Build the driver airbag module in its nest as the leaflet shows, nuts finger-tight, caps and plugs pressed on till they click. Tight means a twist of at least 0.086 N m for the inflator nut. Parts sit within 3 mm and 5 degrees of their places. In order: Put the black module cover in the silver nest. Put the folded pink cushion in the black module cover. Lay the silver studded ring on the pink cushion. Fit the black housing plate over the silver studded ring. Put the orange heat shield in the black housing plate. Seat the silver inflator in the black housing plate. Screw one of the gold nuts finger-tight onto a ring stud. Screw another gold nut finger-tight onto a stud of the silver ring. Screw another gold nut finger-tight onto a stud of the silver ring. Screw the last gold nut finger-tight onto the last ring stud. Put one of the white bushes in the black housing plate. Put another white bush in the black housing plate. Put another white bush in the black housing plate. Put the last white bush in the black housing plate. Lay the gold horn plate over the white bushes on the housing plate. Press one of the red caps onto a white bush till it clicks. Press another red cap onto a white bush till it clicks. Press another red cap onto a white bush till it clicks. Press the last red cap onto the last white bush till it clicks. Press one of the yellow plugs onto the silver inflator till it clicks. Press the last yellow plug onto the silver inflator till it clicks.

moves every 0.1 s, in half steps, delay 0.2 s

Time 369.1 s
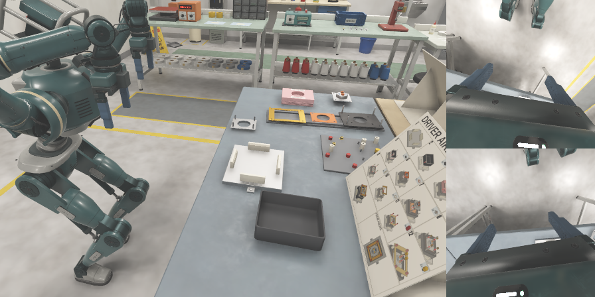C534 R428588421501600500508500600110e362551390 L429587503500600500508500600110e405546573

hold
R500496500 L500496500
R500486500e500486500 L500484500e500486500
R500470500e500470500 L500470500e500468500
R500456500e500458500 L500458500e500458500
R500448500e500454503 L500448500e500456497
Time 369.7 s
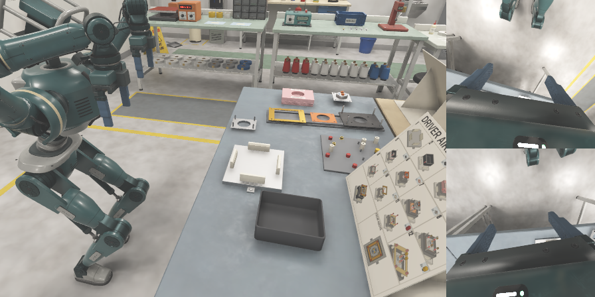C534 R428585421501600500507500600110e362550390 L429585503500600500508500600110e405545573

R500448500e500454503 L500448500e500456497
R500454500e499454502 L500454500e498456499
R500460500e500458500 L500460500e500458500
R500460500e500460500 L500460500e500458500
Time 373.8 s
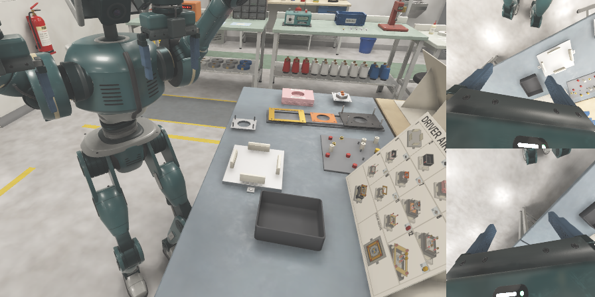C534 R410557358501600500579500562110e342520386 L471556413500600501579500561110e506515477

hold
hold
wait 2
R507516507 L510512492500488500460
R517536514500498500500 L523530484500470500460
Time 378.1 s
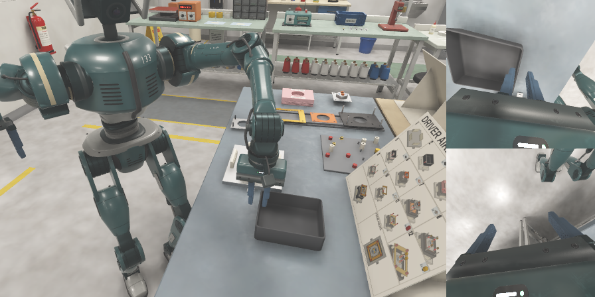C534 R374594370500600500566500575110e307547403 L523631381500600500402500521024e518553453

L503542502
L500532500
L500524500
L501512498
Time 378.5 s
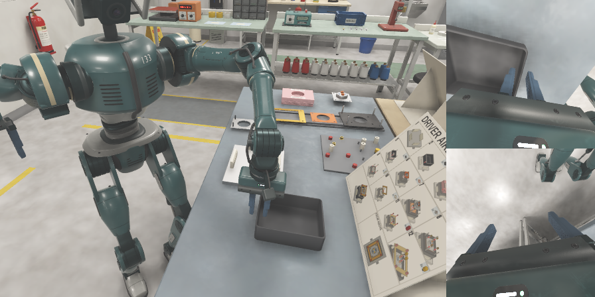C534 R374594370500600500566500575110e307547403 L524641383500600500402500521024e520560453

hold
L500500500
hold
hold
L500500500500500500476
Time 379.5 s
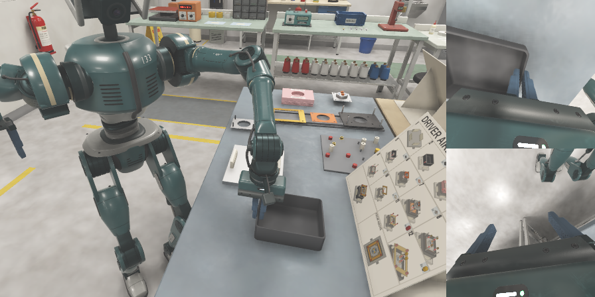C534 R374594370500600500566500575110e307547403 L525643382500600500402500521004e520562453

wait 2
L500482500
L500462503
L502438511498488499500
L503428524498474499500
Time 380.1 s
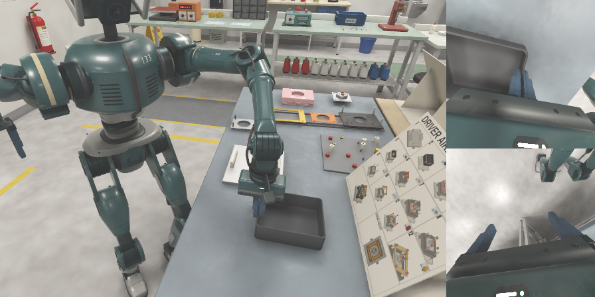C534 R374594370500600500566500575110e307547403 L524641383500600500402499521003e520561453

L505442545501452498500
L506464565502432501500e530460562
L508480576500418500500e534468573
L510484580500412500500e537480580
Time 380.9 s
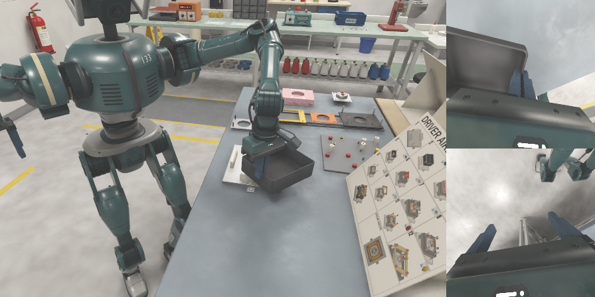C534 R374594370500600500566500575110e307547403 L527626406500600499422499438003e530547476

L507494566501428498500
L505502555501440498500e513510555
L505514535503462500500e511522532
L503522517502482501500
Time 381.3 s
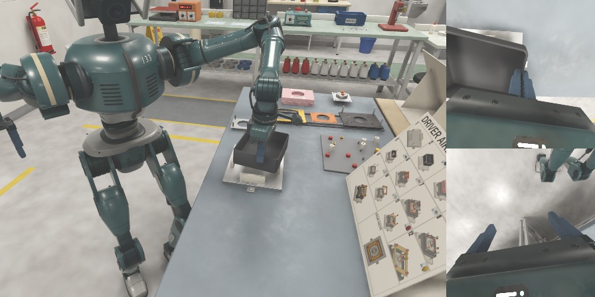C534 R374594370500600500566500575110e307547403 L528624421500600498467498406003e535548493

L500516503
hold
L500498500
hold
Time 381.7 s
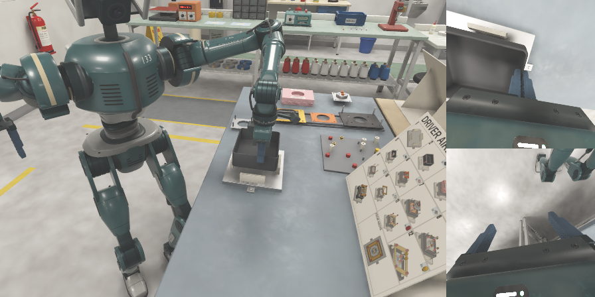C534 R374594370500600500566500575110e307547403 L528628424500600498480498402003e537551497

hold
L499500502503500500500
hold
L500498500
L500500500
L499506502
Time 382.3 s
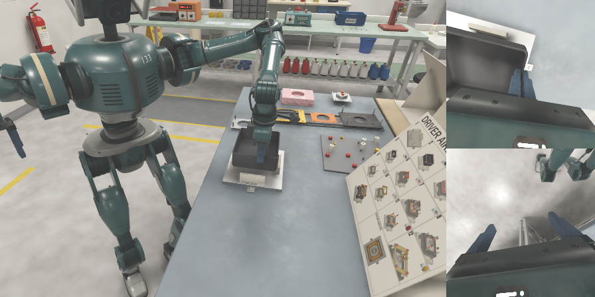C534 R374594370500600500566500575110e307547403 L528628425500600499480499402003e537551497

L498516506
L500520507
L499522504503500500500
L500518500
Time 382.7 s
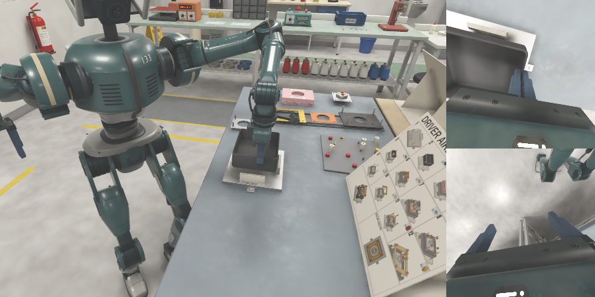C534 R374594370500600500566500575110e307547403 L528629425500600499479499402003e537552497

L500514500
hold
hold
hold
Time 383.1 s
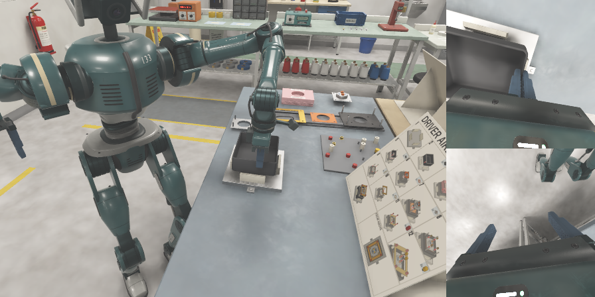C534 R374594370500600500566500575110e307547403 L528633425500600500479500402003e537553496

L500506500
L500514500
L500520500
L500522500
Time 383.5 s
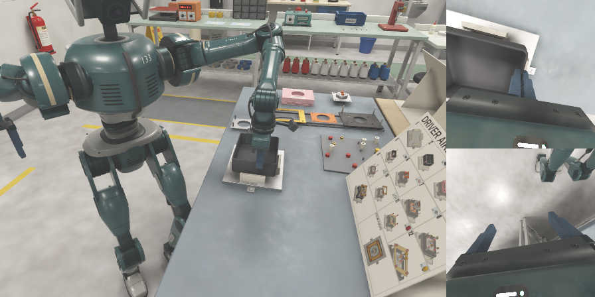C534 R374594370500600500566500575110e307547403 L528635426500600500479500402003e538554496

L500518500
L500512500
hold
hold
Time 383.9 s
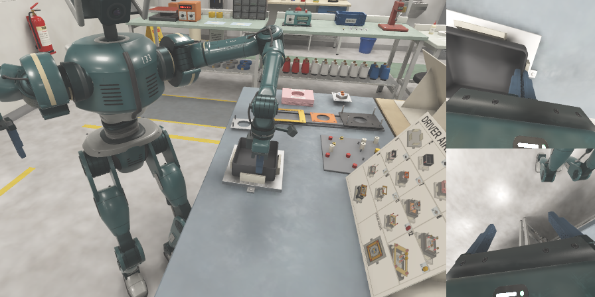C534 R374594370500600500566500575110e307547403 L528639426500600500479500402003e538556495

hold
L500500500497500500516
hold
hold
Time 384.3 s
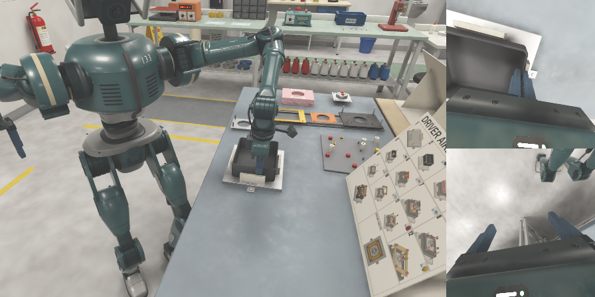C534 R374594370500600500566500575110e307547403 L528639425500600500479500402004e538556494

hold
hold
hold
L499482502
L500464503
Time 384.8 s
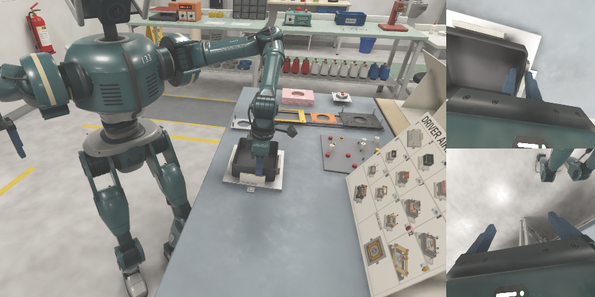C534 R374594370500600500566500575110e307547403 L528639425500600499479499402019e538556495

L507448517500492500500
L515448538500482500500
L527466566500468500500e502506577
L535490586502458501500e502524594
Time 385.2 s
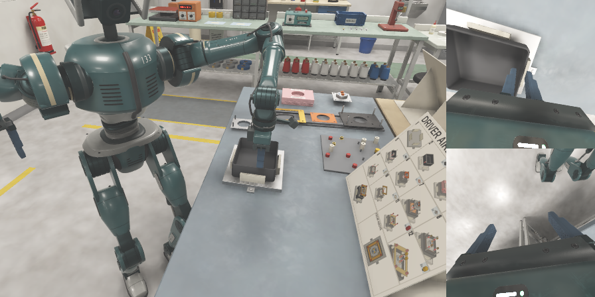C534 R374594370500600500566500575110e307547403 L529631428500600499483499401019e538554498

L536504591502456501500e498536597
L534506585503460500500e494542586
L525504562501472498500
L517504539500482500500
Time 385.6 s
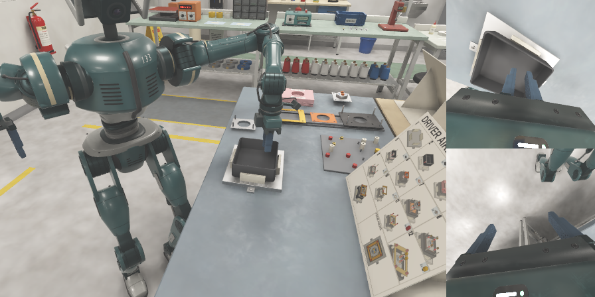C534 R374594370500600500566500575110e307547403 L536629445500600499511499401019e538557516

L507502517
hold
L500500500
hold
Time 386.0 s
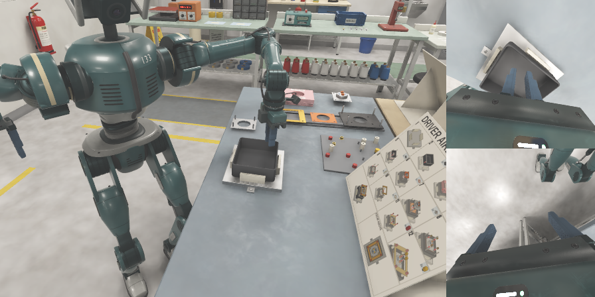C534 R374594370500600500566500575110e307547403 L539629452500600499523499403019e536563527

hold
B497502499
B493507498
B488512495
L500500503500498500500 B483517493
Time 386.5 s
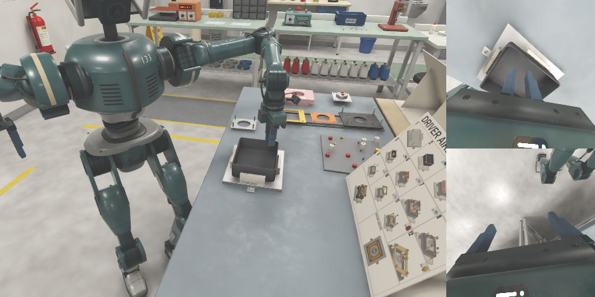C534 R374594371500600500567500575110e307547403 L539629452500600500522499403019e536562527

B479521492
L499500502500500500500 B475525490
B471529489
L500500500 B468533487
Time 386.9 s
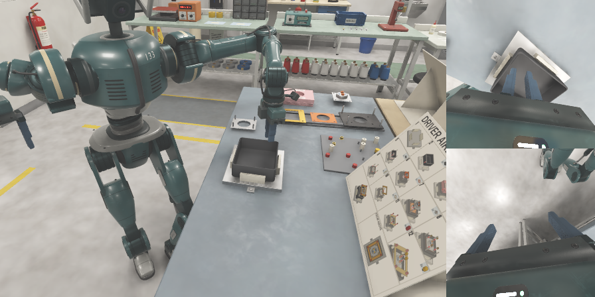C534 R373594382500600500568500573110e306547414 L539629460501600500521500402019e538562533

B466535486
B463537485
B462538485
B461539485
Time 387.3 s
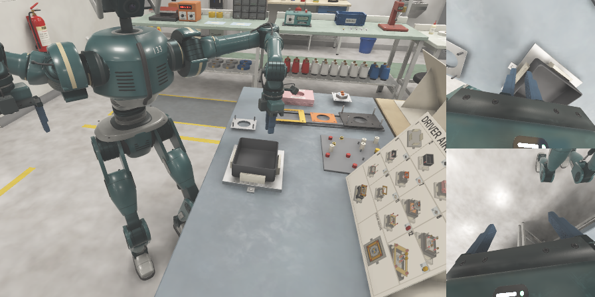C534 R372594403500600500571500571110e307547436 L541629474500600500517500401019e543562547

B462539485
B462539485
B463538485
B465536486
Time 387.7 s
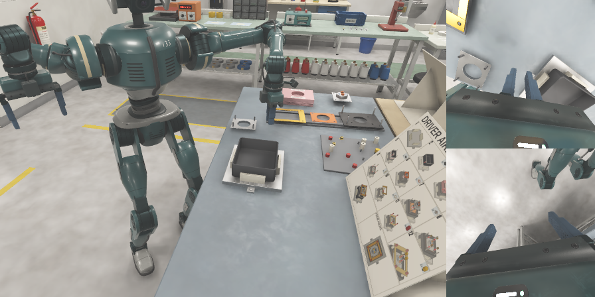C534 R372594428500600500574500567110e308547463 L544629491500600500513500401019e549562564

B468533487
B470530488
B473526490
B478522492
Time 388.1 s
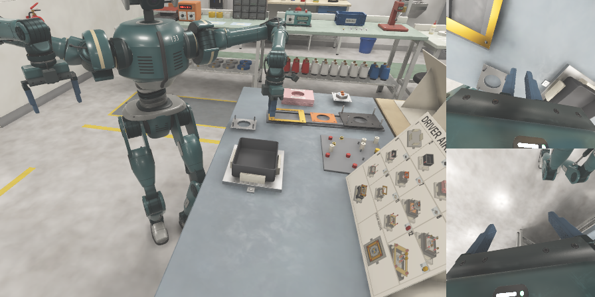C534 R373594450500600500577500564110e310547489 L547629506500600500509500400019e555562579

B483518493
B487513494
B491508496
hold
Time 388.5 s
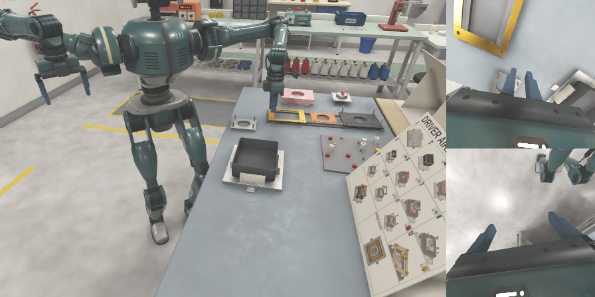C534 R374594462500600500578500563110e312547505 L549629515500600499507499400019e559562589

hold
hold
hold
hold
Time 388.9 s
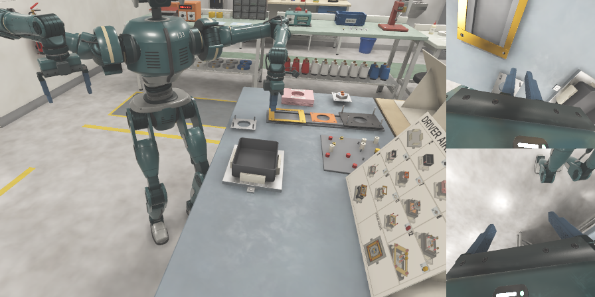C534 R373594465500600500578500562110e313547509 L550629517500600500506500400019e560562591

L510500514500492500509
L520502531500484500500
L538502561500470500500
L552502586500456500500
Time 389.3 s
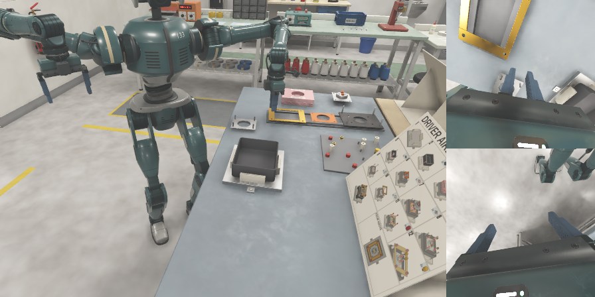C534 R373594465500600500578500562110e313547508 L551629519500600500509500400027e560563592

L562502600500448500500
L566502605500444500500
L566502607500444500500
L565504606502444501500e453558577
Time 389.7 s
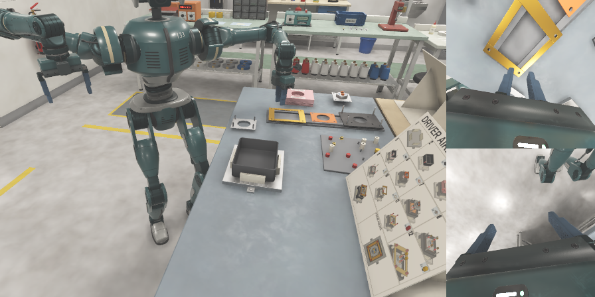C534 R374594465500600500578500562110e313547509 L562630536500600499540499408028e557571609

L566504607502444501500
L566504607502444501500
L567502610502444501500
L566502607501444498500e463530535
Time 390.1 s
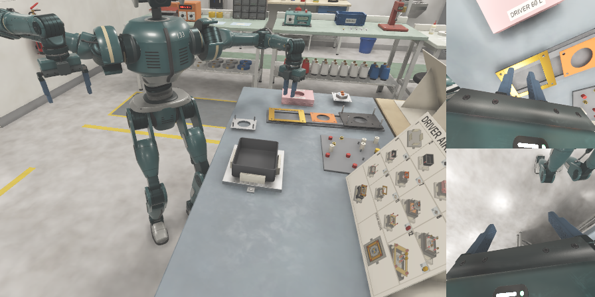C534 R374594465500600500578500562110e313547509 L575630558500600499573499431028e547583626

L561502601501448498500e471516528
L556504591500452500500e481498521
L546508574502460501500e488494514
L535514554503472500500e493500507
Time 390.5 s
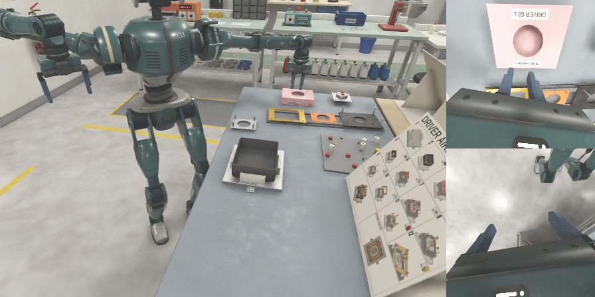C534 R374594465500600500578500562110e313547509 L588631579500600499593500463028e539589634

L521520529501484498500
L509524511
L500516503
L500506500
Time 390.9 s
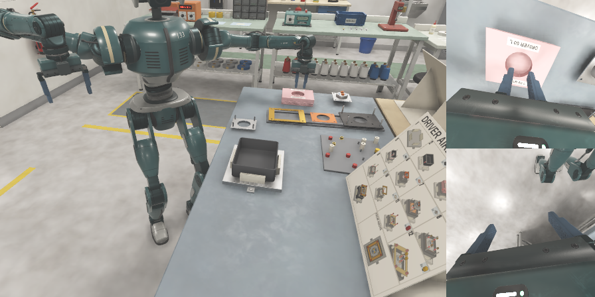C534 R374594465500600500578500562110e313547509 L594634589500600500598500481028e537589636

hold
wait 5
L501498498
hold
hold
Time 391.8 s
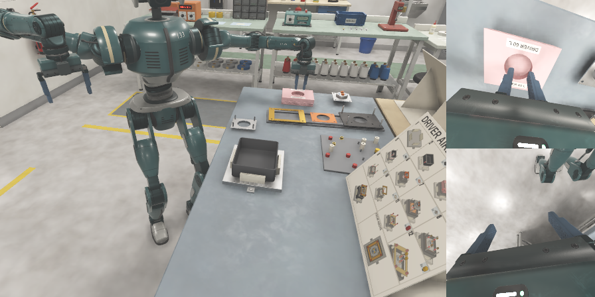C534 R374594465500600500578500562110e313547509 L594636589500600500598500481028e536589637

hold
L494514501
L492528501
L493538503500502500500
L497536500
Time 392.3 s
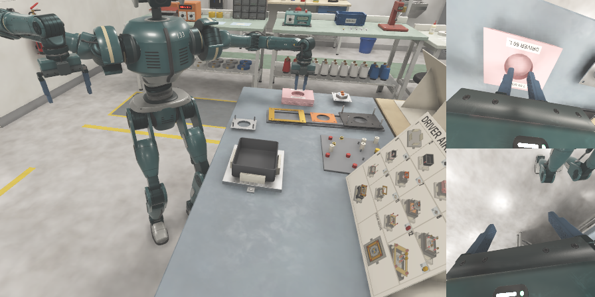C534 R374594465500600500578500562110e313547509 L594637589500600500598500481028e536589637

L497532500e497508500
L499524502e498510499
L500514500
L500504500
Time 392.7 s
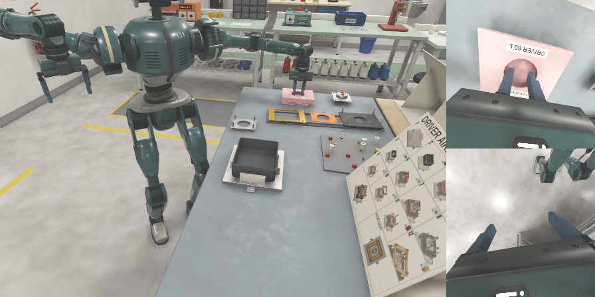C534 R374594465500600500578500562110e313547509 L593644590500600500598500480028e535590638

hold
hold
hold
L500500500500500500521
hold
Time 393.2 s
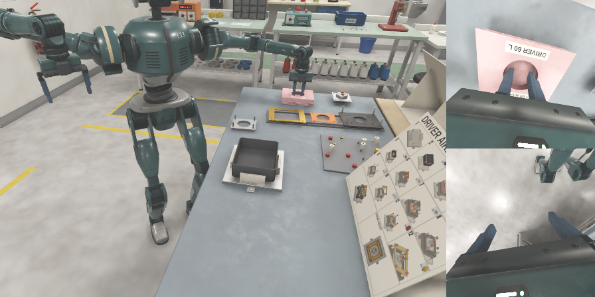C534 R374594465500600500578500562110e313547509 L593645590500600500598500480028e535590638

hold
hold
hold
hold
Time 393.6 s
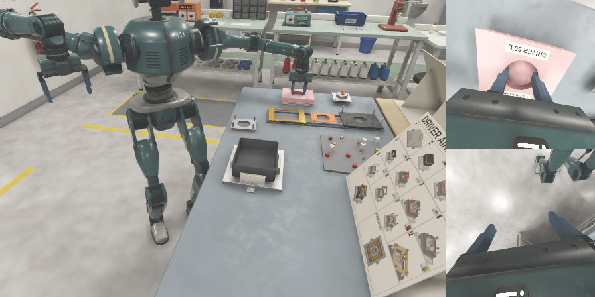C534 R374594465500600500578500562110e313547509 L593645590500600500598500480046e535590638

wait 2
L500482500
L498462499
L495440489500504500500
L489430478500508500500
L479444453500516500500e518494485
L466466430500524500500e521496480
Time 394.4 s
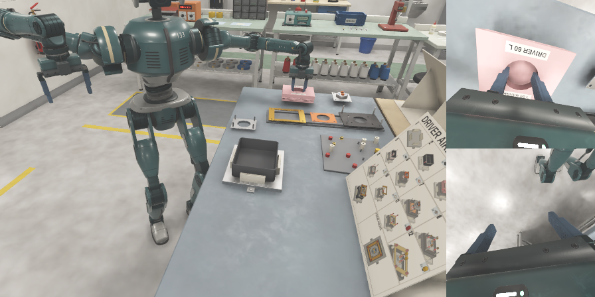C534 R374594465500600500578500562110e313547509 L593641589500600500598500480046e535589638

L455480407500534500500
L448484393500540500500
L445486383500542500500
L443484379500542500500
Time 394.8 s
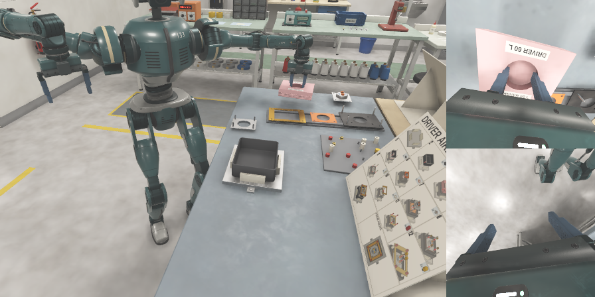C534 R374594465500600500578500562110e313547509 L586630575500600500593500463046e540587634

L442484381500542500500
L442486384500542500500
L441486383499542502500
L442484381497542500500
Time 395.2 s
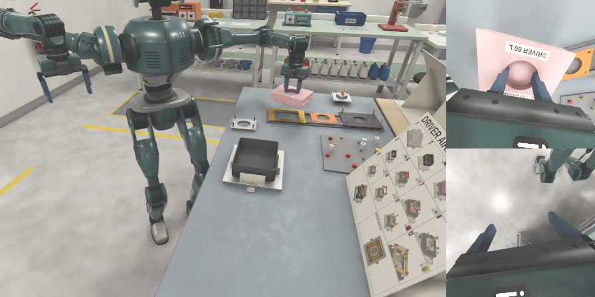C534 R374594465500600500578500562110e313547509 L574628551500600500578500437046e550578622

L443484382497542500500e532444395
L444484381497544500500e525446388
L444482381498542499500e515450381
L442484381500542500500
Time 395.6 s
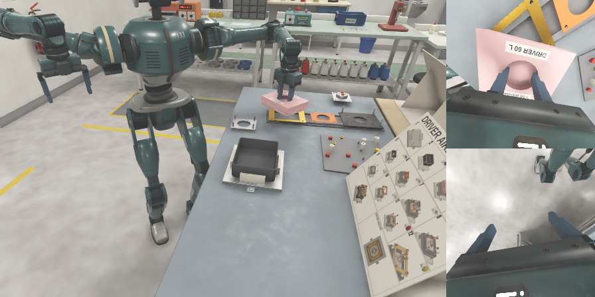C534 R374594465500600500578500562110e313547509 L564626530500600500558500419046e559568602

L440484380498542499500
L442484381497542500500
L442484381497542500500
L443484382499542502500
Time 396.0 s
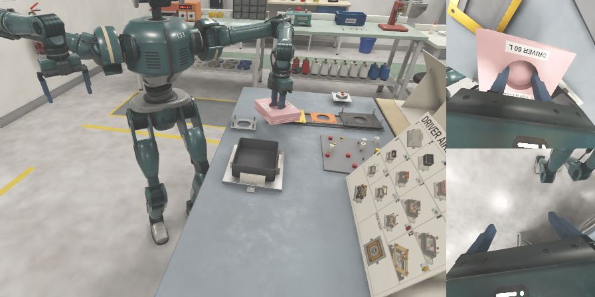C534 R374594465500600500578500562110e313547508 L550623503500600500527500404046e560559577

L445484386499540502500
L450486397498538499500
L458492414498532499500e456498416
L470502435497524500500e464502436
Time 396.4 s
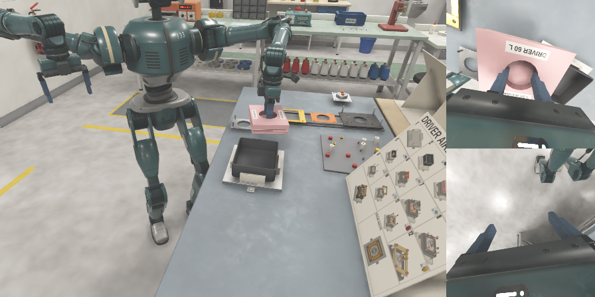C534 R374594465500600500578500562110e313547508 L539620478499600500497500400046e554557552

L486514461497512500500e480506466
L497520483498504499500
L502512497
hold
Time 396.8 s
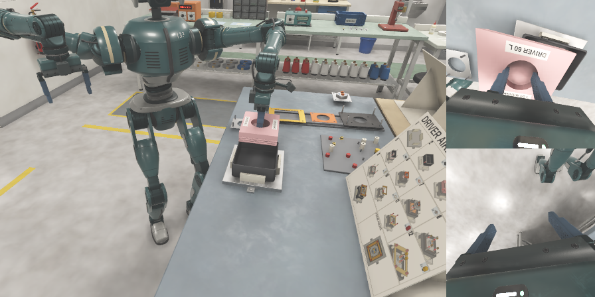C534 R373594465500600500578500562110e313547509 L532620465499600500480500402046e546557538

L500498500
hold
hold
hold
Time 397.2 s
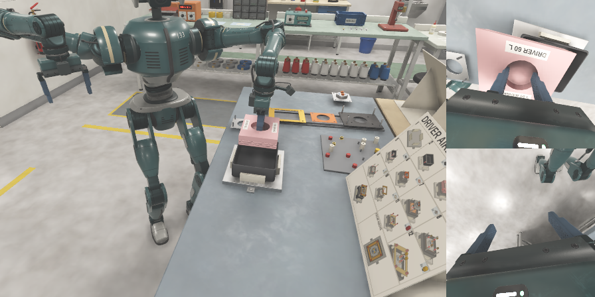C534 R374594465500600500578500562110e313547509 L532623464499600500479500402046e546558537

L499500484
L494502467
L487506449
L485508441
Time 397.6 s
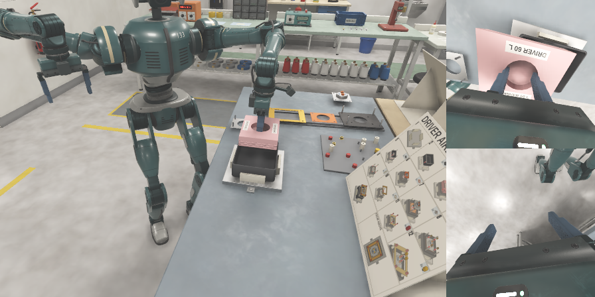C534 R374594465500600500578500562110e313547509 L532623462499600500479499402046e545558537

L485510438
L487510445
L491516464
L497522483
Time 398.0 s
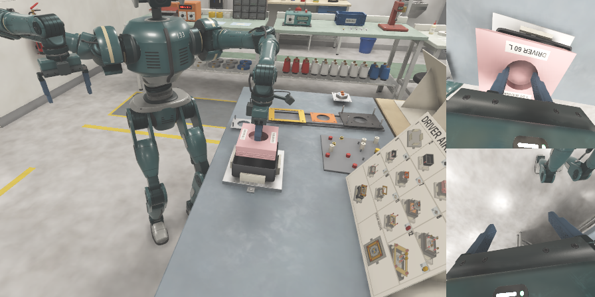C534 R374594465500600500578500562110e313547509 L529625450499600500479500402046e537562526

L501528496
L500532500
L500540500
L500544500
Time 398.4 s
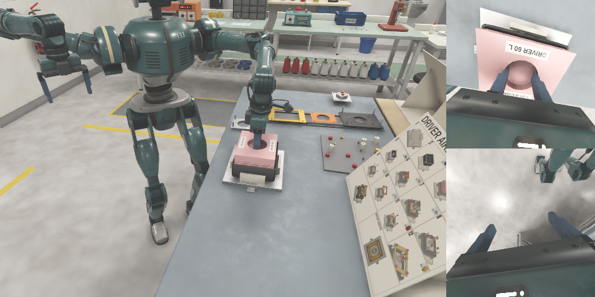C534 R374594465500600500578500562110e313547509 L528631446500600500479499402046e532565521

L500538500
L500528500
L500514500
hold
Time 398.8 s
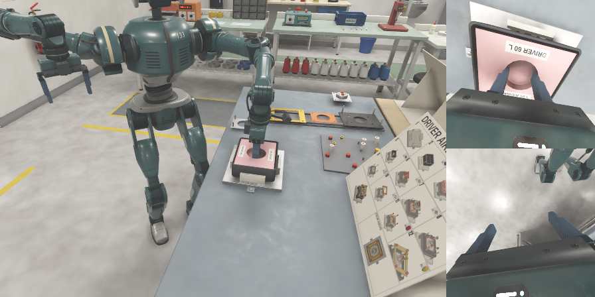C534 R374594465500600500578500562110e313547509 L528639446500600499479499402046e532570520

hold
hold
L500500500500500500490
L500500500500500500490
L500500500500500500488
